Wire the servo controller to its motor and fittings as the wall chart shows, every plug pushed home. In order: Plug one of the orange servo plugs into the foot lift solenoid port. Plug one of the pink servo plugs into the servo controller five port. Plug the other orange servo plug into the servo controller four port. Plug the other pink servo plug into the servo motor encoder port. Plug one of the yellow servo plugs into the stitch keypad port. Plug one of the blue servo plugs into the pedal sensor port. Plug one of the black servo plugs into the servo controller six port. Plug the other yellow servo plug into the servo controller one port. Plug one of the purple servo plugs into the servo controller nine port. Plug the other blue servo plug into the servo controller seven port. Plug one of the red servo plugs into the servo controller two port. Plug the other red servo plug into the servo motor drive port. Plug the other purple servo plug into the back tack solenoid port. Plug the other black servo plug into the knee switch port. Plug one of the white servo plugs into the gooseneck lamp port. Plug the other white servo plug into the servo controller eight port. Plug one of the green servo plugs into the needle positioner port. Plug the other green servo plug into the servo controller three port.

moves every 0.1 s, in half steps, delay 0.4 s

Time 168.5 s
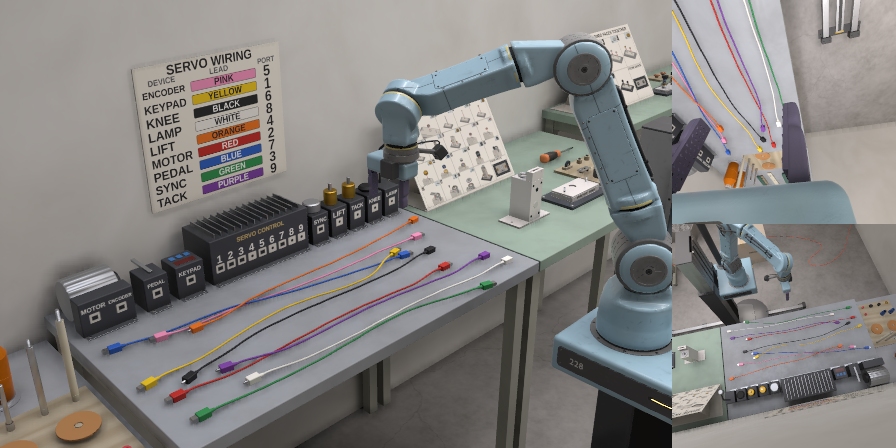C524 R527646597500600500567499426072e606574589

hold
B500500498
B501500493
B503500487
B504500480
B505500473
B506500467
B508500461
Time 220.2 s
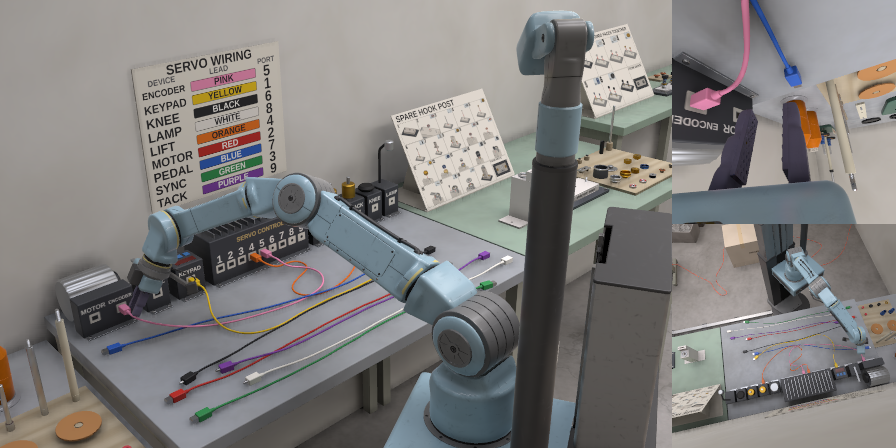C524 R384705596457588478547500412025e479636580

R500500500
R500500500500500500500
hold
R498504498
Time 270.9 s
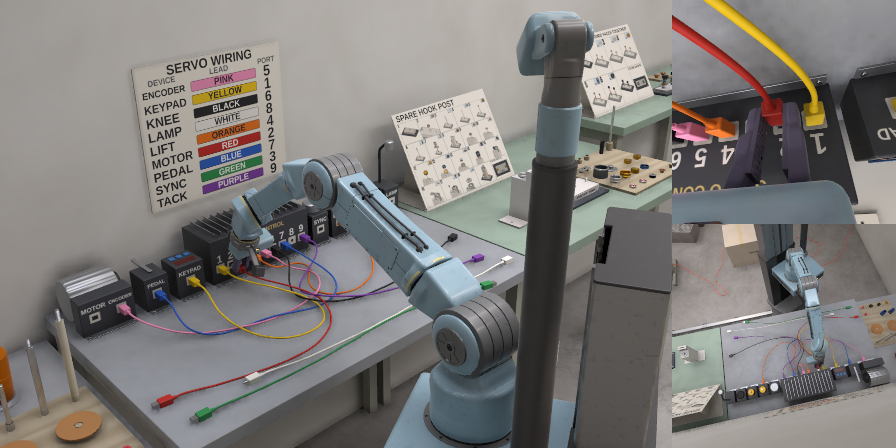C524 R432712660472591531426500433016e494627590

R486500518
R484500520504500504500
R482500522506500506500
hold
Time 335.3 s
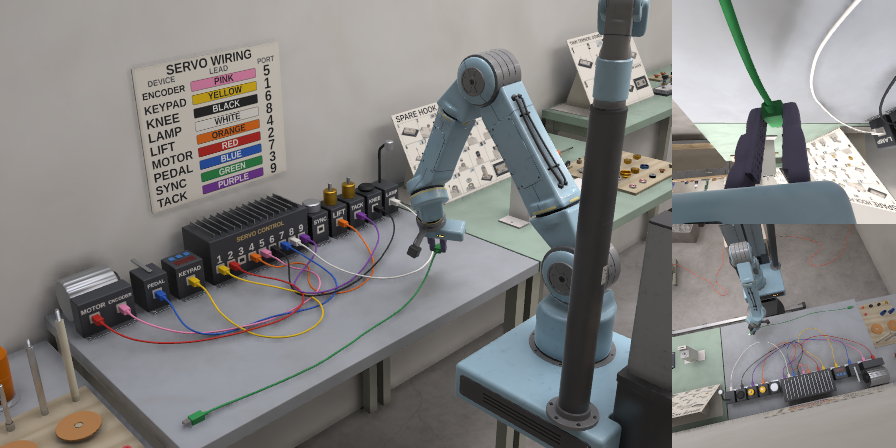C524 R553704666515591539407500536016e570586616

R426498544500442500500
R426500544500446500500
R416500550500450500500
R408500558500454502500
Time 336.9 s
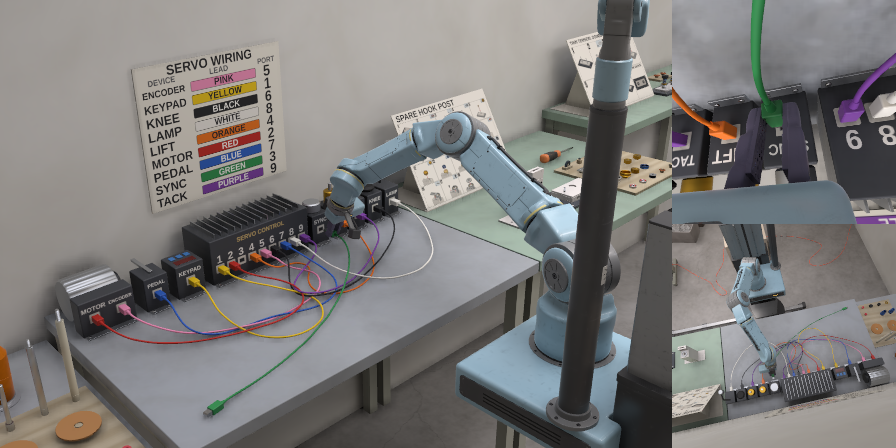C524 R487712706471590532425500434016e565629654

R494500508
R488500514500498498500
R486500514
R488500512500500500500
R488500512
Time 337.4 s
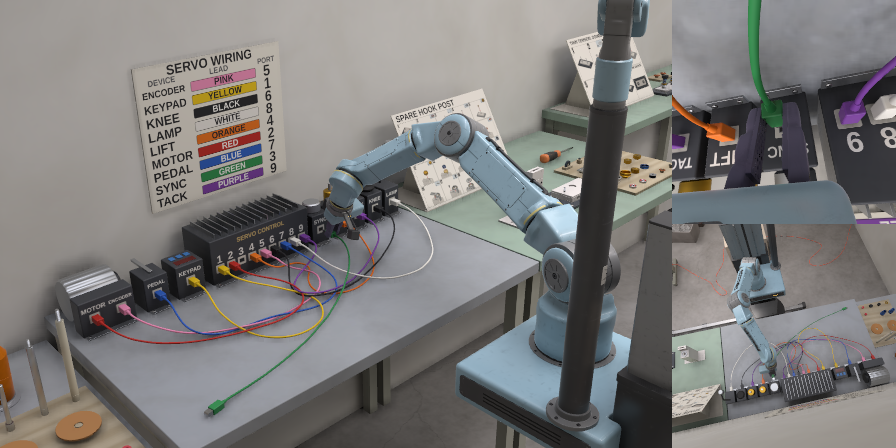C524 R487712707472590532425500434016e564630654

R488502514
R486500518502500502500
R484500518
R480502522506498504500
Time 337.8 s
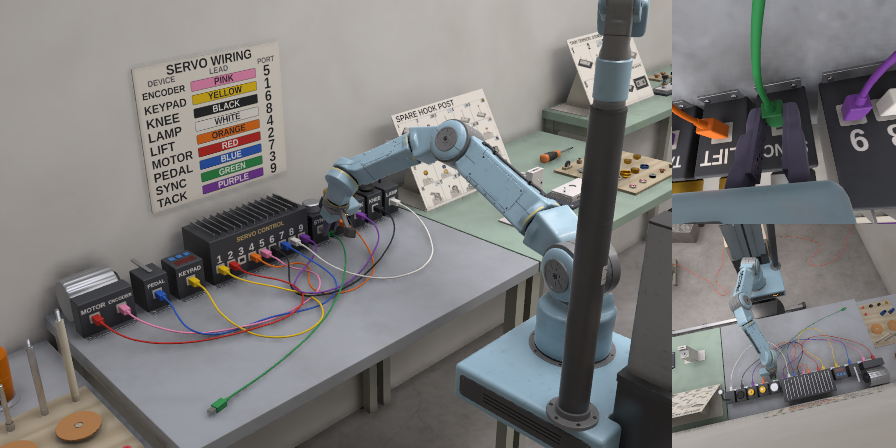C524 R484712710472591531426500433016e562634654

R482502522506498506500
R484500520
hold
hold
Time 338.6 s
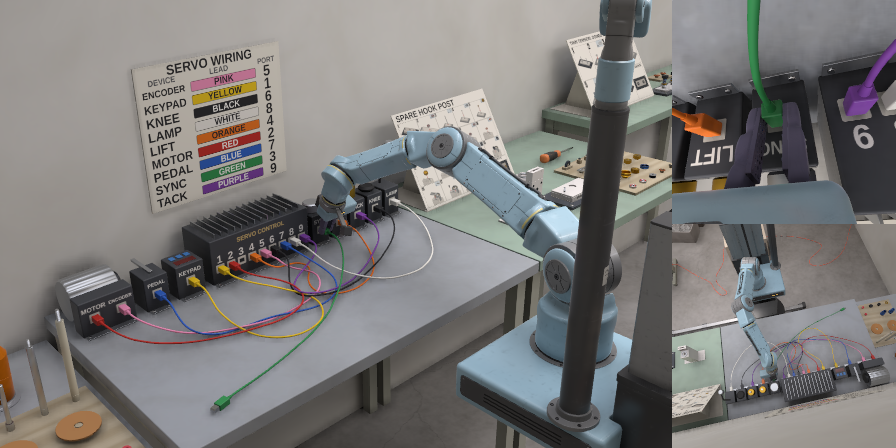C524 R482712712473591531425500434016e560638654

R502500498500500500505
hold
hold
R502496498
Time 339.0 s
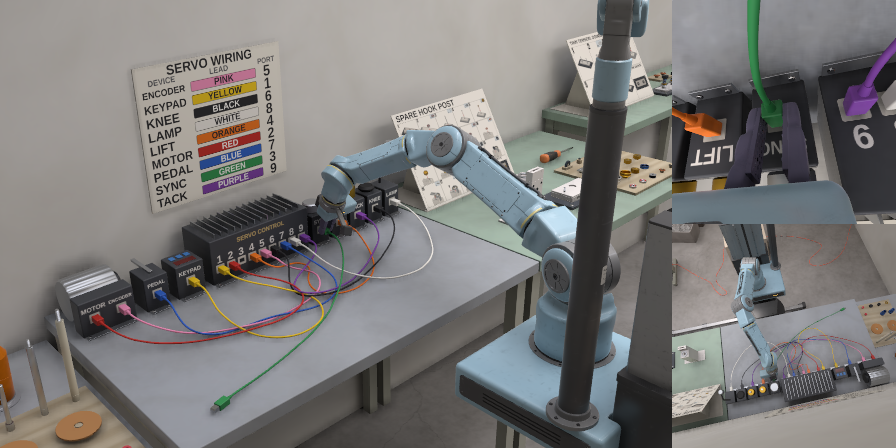C524 R482712712473591531425500434016e560636654

R506478488
R508458470500498500504
R502452438500490500500
R492462408500480500500e522434478
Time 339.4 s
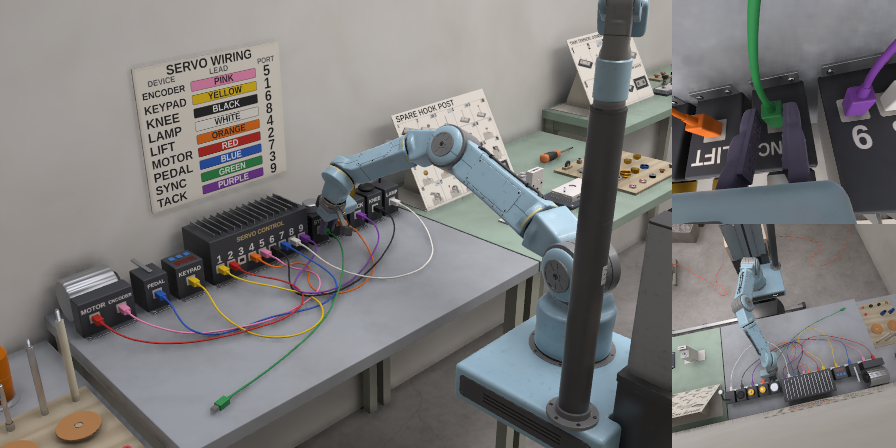C524 R483712711472591531425500434021e560636654

R481478390500474502500
R477490384500472502500
R473498382502470500500
R473500382502466500500
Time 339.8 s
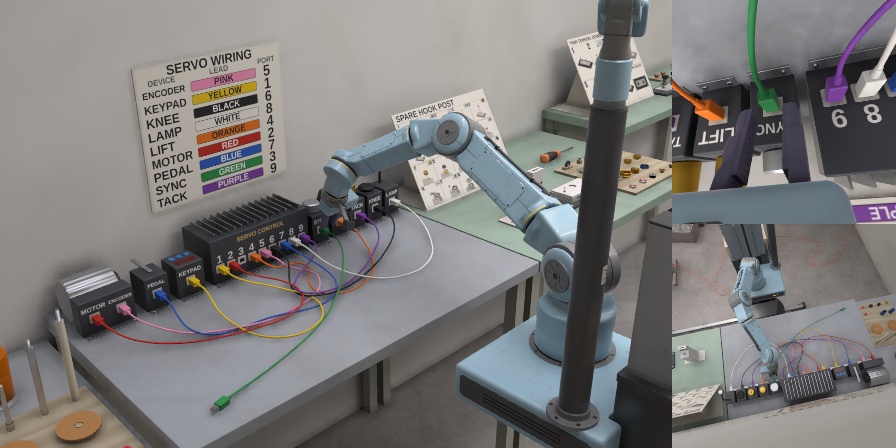C524 R484705704471591530427500431025e563627651

R473502380500464502500
R473500382500464502500e492482480
R473500382500462502500
R473500384500460502500
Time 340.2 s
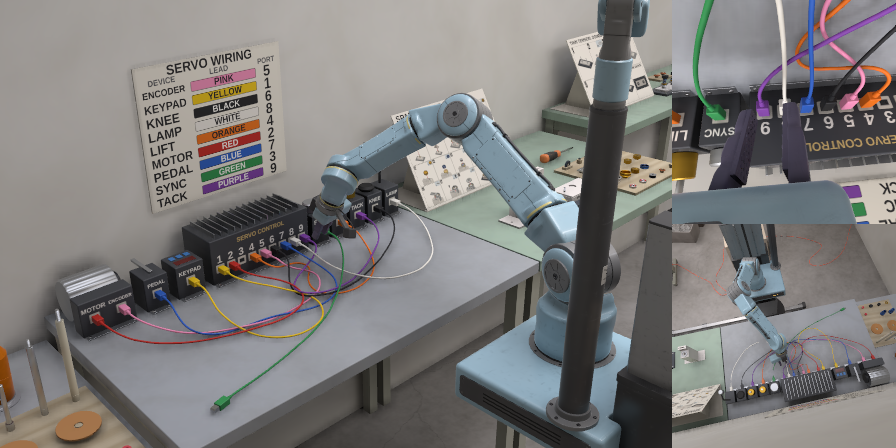C524 R479702680465590524443500418025e564615645

R473502384500460502500
R475502384500460502500
R475500386500460502500
R475500386500458502500
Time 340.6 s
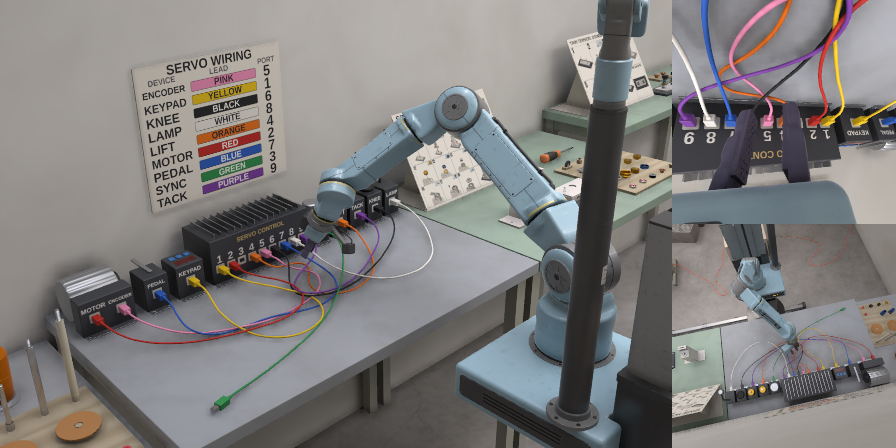C524 R473702654458590514468500405025e562610639

R475500384500458502500e474518492
R473500384498460502500
R473500386498460502500
R475500388500462502500
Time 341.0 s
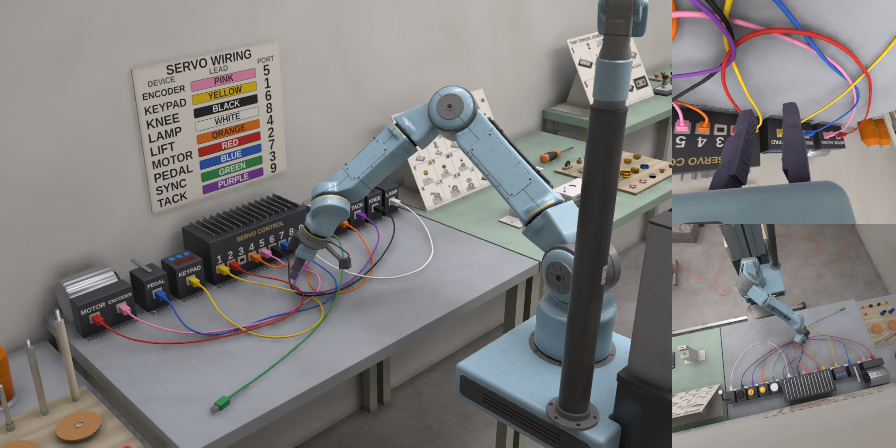C524 R467702628454589501498500400025e557609635

R475500384500462502500
R473500384498462502500
R473502384498464502500
R473502388498468502500e450538468
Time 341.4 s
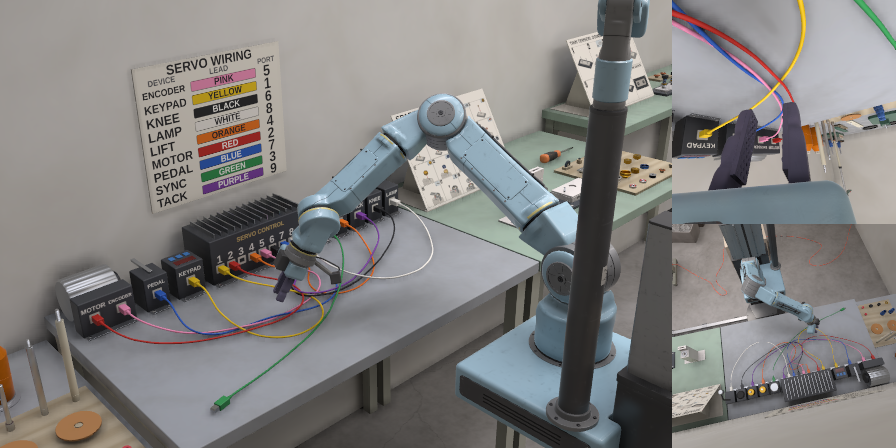C524 R461702603455588486529500404025e550614632

R473502386498468502500e448540462
R473506390498470502500e448540454
R473514398500476502500e450542450
R474524416500480500500e454544452
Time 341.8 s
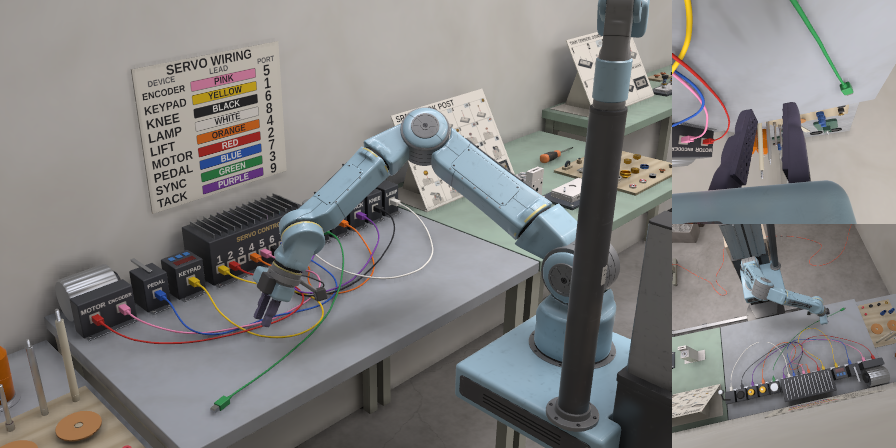C524 R456702578460588473555500417025e540620626

R478532442498486500500
R484534466498492500500
R492522488
hold
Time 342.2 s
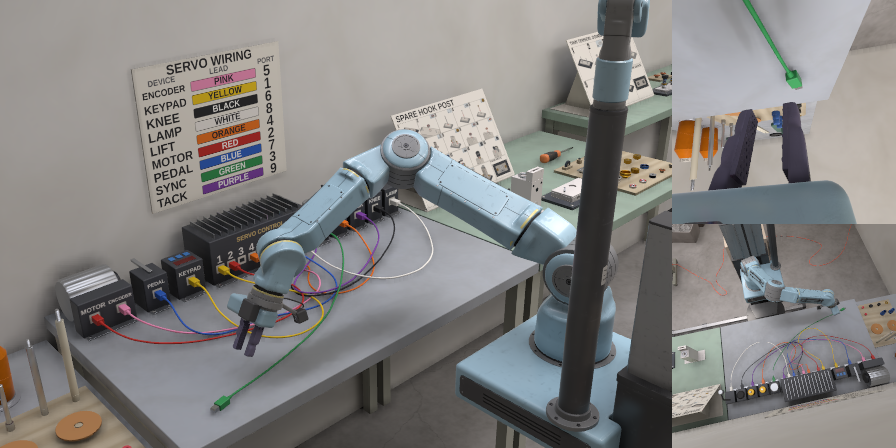C524 R450704553466587464572500431025e528629616

hold
R498500500
hold
R494514494500494500500
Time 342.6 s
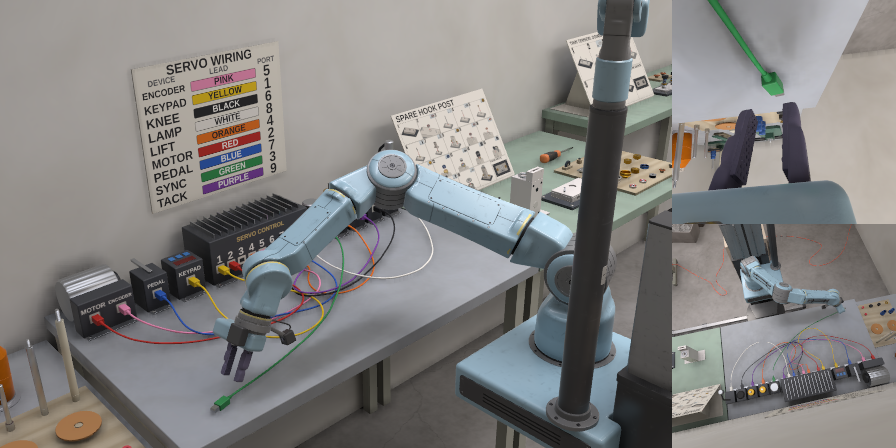C524 R446710545469587461577499436025e522636611

R484538486500484500500
R478552480500482500500
R482544482500490500500
R490526488
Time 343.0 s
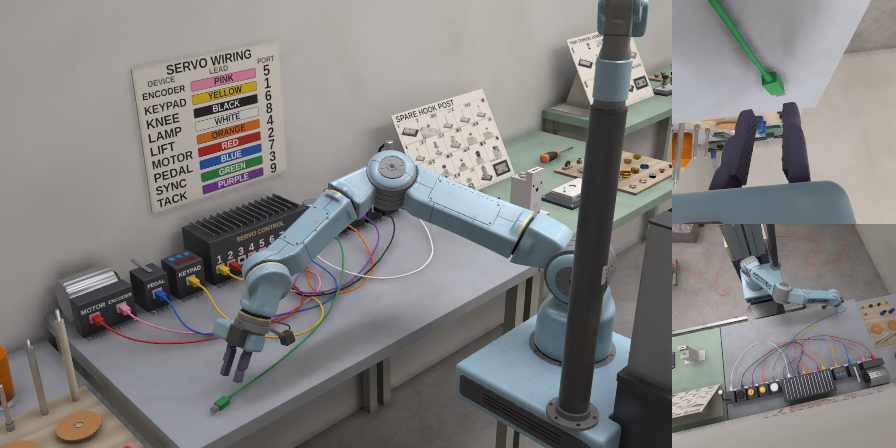C524 R446710545468587461577500436025e522636610

R496512494
hold
hold
R500500500500500502475
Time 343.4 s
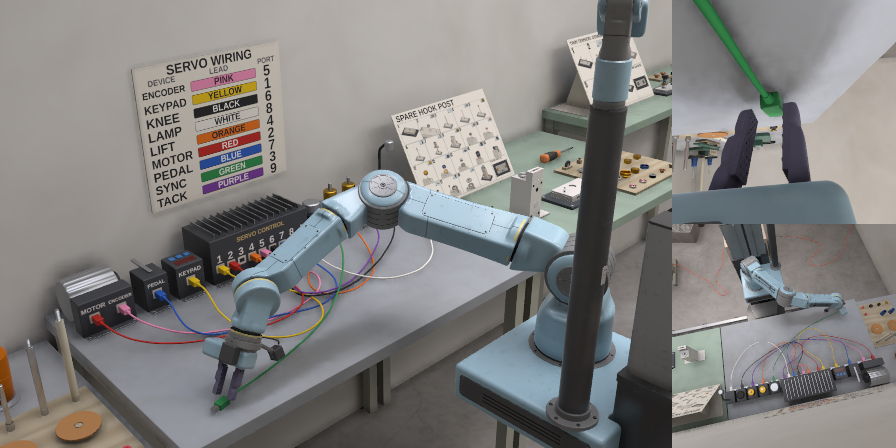C524 R442719541473587458583499445025e518646607

hold
hold
hold
hold
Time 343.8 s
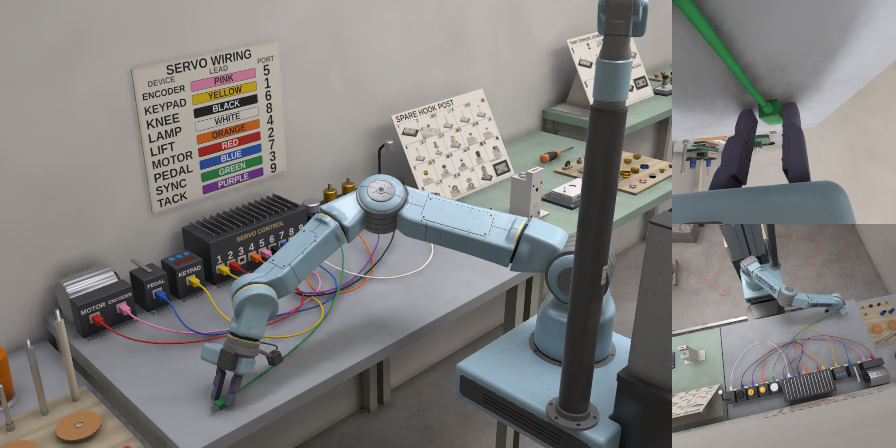C524 R441720540473587458583500444025e517647606

hold
hold
hold
hold
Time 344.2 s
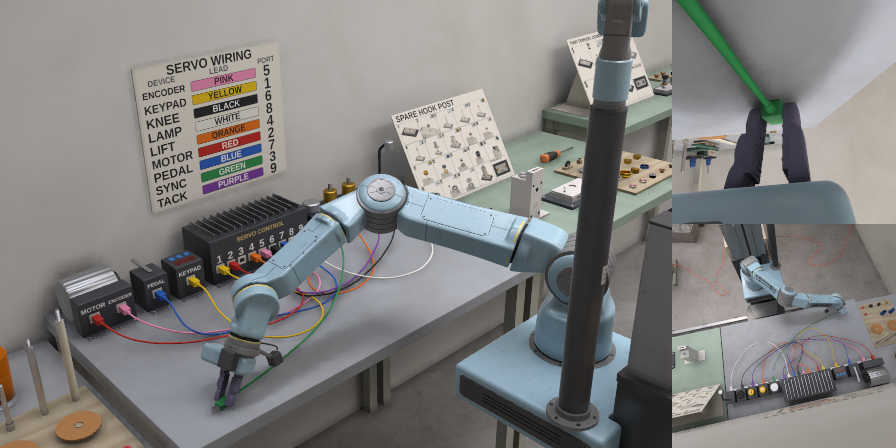C524 R441720540472586458583500445016e517647607

R500470502500504500500
R500440510500510500500
R500426538500528500500e524436516
R500434570500544498500e536424526
R500456592500552500500e540426524
R500480598500556500500e536436516
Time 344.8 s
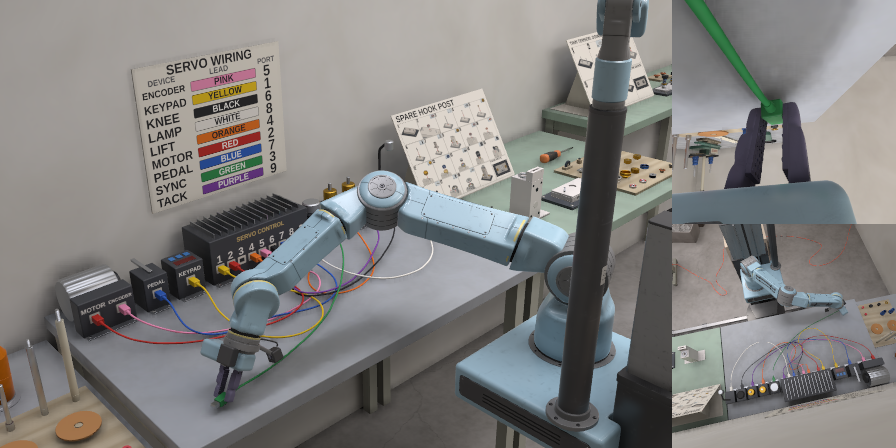C524 R441718541471586458583500444016e518645607

R498496598500558500500e530444504
R498498594500558500500e524450494
R498500590500560500500e518456484
R498500590500560500500
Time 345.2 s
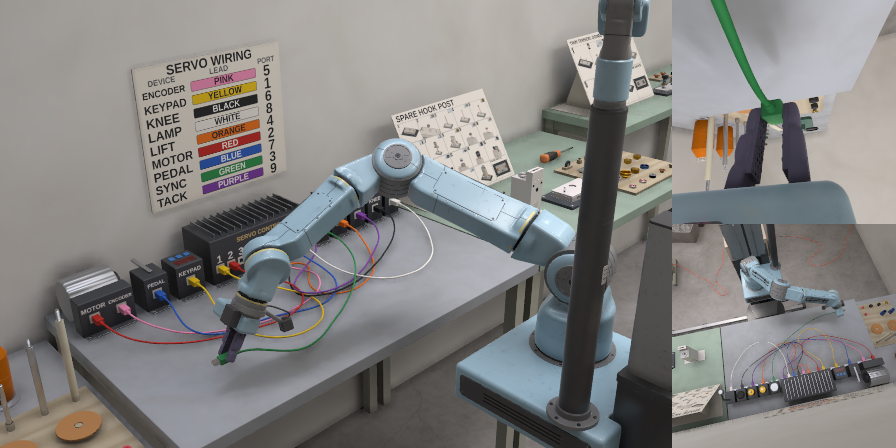C524 R442704557459586471559500419016e525630611

R498500588500558500500
R498500590500558500500
R498500592500558500500
R498498594500558500500
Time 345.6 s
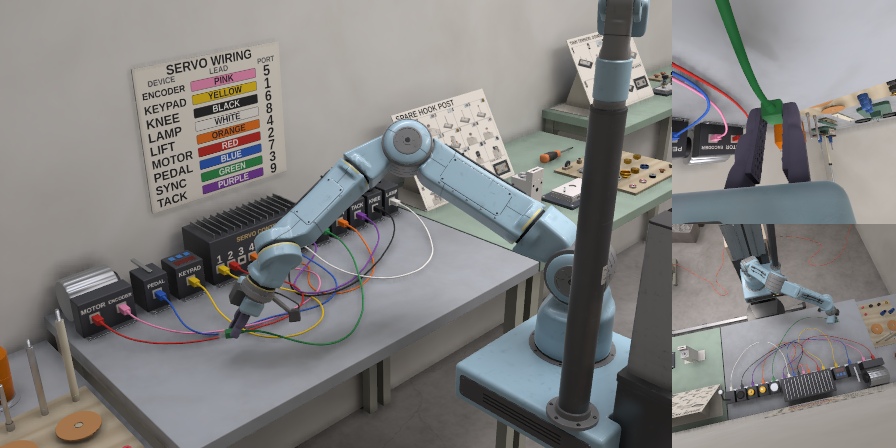C524 R441704577450586491518500402016e531619610

R499498600500560500500
R499500604500558500500
R499502612500556500500
R501502618500552500500e490530524
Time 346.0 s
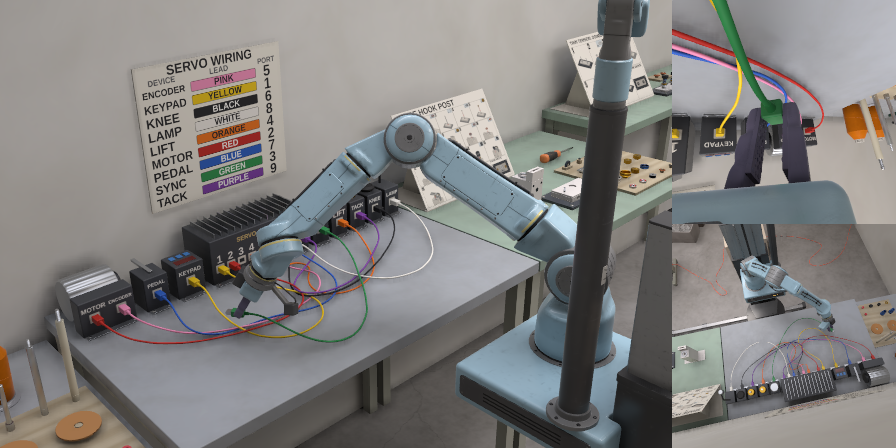C524 R441704597451586513474500403016e532614606

R503498620502538500500e498530538
R503500620502520500500
R503502622500508500500
R503508616
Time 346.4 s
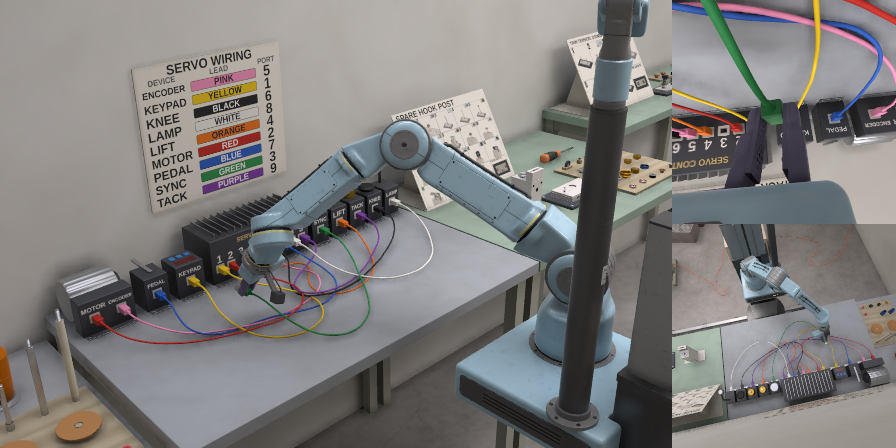C524 R441704621461586532436500423016e530616606

R498520598500500500500
R492534576
R486536552
R482526530
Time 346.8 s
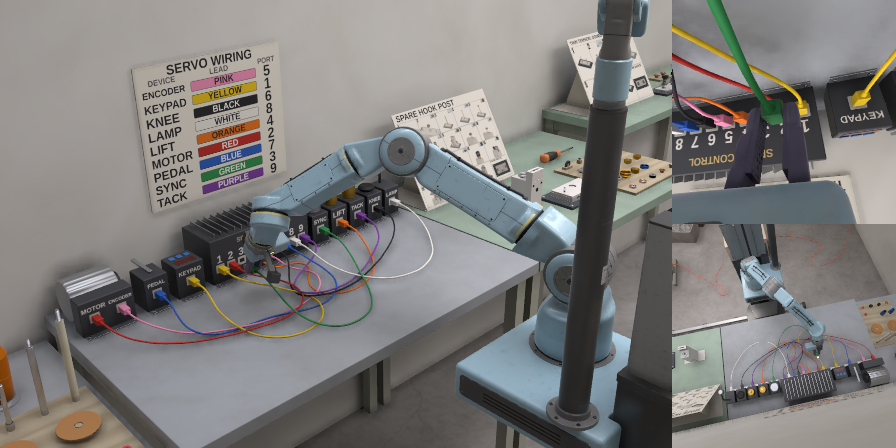C524 R442705648467586538426500433016e531623617

R486514514
hold
hold
hold
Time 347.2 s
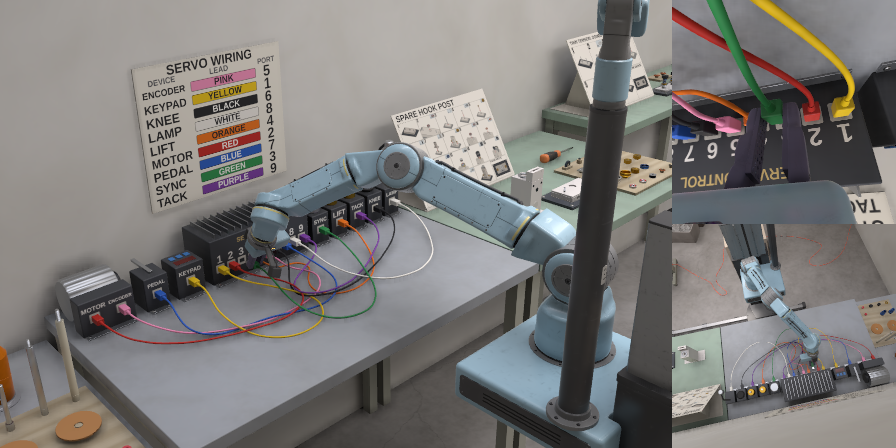C524 R440711663467587537426500433016e531635625

hold
hold
R500498498
hold
hold
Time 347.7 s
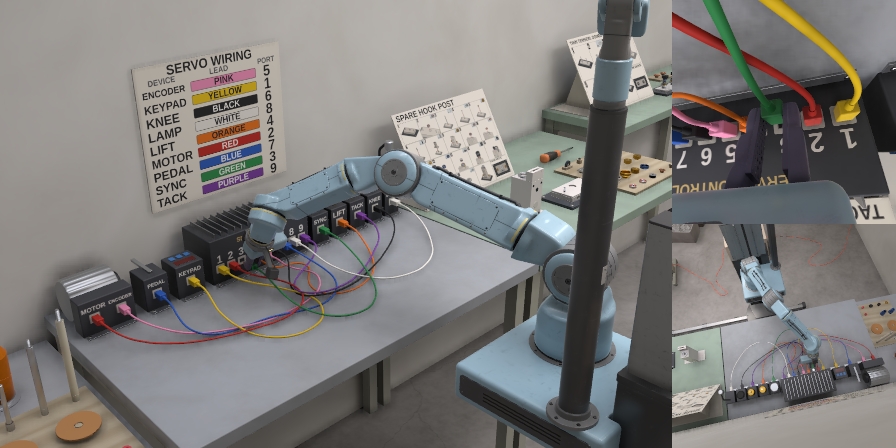C524 R438712664466586538426500433016e529639625

hold
R492500508
R488500516
R488502516500502500500
R490500514
R488500512
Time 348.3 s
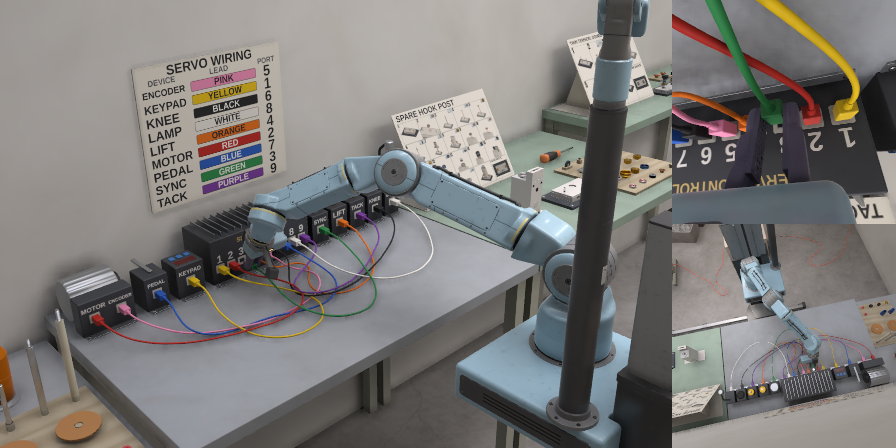C524 R438712664466586538426500433016e529638625

R488500514
R486500516
R486500518504500502500
R484500520506498504500
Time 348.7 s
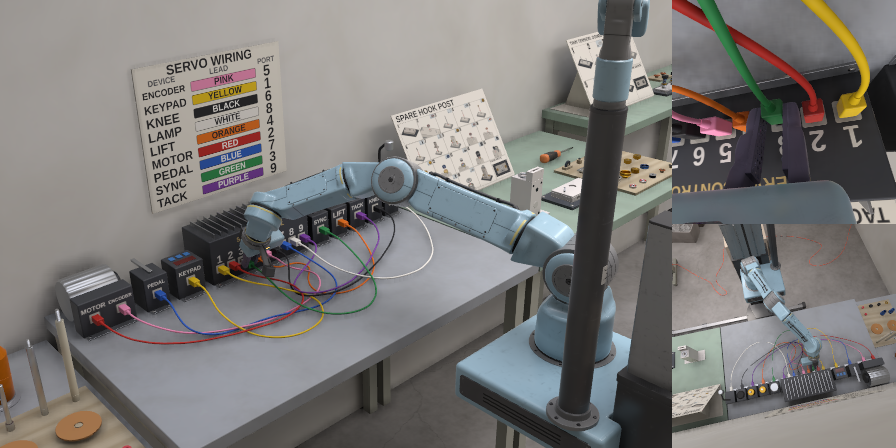C524 R436712667467586538425500434016e528643625

R486500518
R484500518
hold
R484500518506498506500
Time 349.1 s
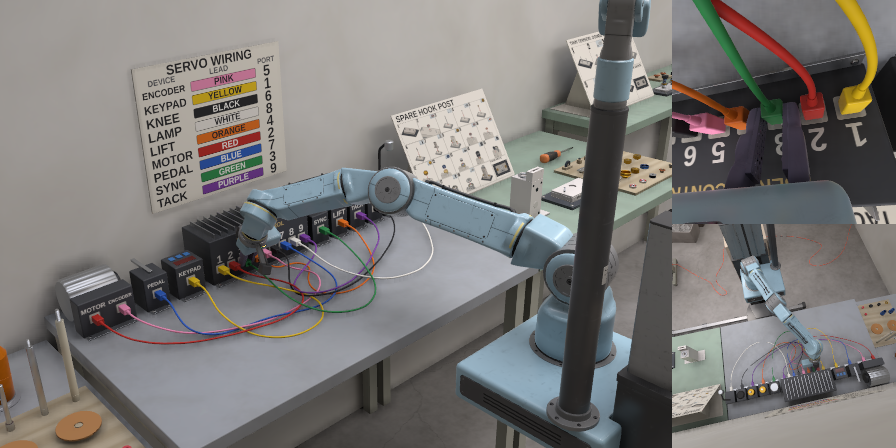C524 R434712669468587538425500434016e526649624

hold
hold
R492500508502498504500
R500500500500500500500
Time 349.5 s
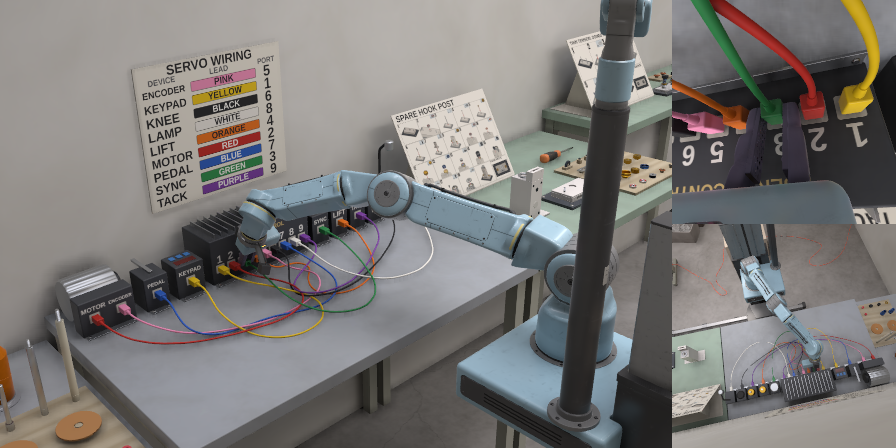C524 R434712669468587538425501434016e525650623

R502500498
R502500498500500500510
R502500498500500500505
hold
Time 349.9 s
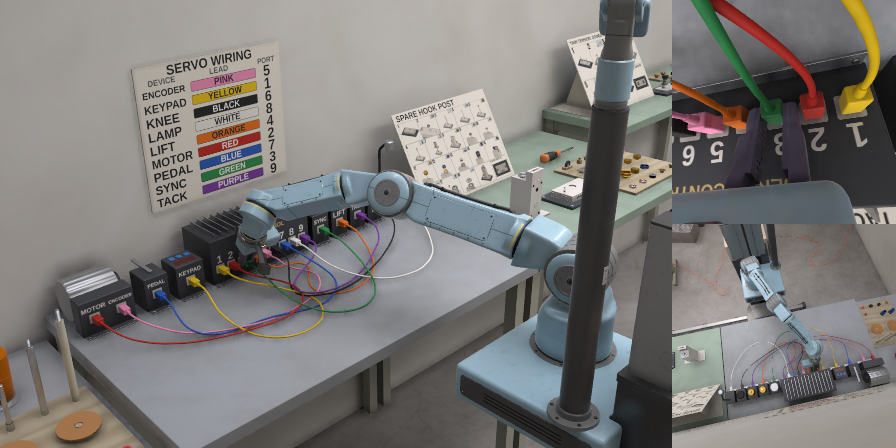C524 R434712669468587538425501434016e525649624

hold
hold
hold
R502496498
